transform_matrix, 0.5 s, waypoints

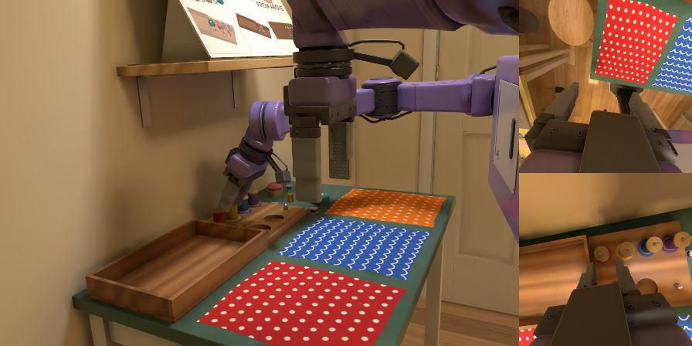R 643 -84 79, 50 -8 -86, -16 -99 0, 38. L 360 250 231, 0 0 -100, -17 -99 0, 94. Base. Camera 252 758 373, 34 -91 -24, -94 -34 -5
right matrix: 0.852 -0.161 0.498 0.643 -0.138 -0.987 -0.082 -0.084 0.505 0.001 -0.863 0.079; gripper: 0.038
left matrix: 0.986 -0.165 0.000 0.360 -0.165 -0.986 0.002 0.250 0.000 -0.003 -1.000 0.231; gripper: 0.094
base: 0.000 0.000 0.000

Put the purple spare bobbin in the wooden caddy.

right matrix: 0.853 -0.163 0.495 0.620 -0.137 -0.987 -0.087 -0.167 0.503 0.007 -0.864 0.079; gripper: 0.031
left matrix: 0.987 -0.162 0.001 0.360 -0.162 -0.987 0.003 0.250 0.000 -0.003 -1.000 0.232
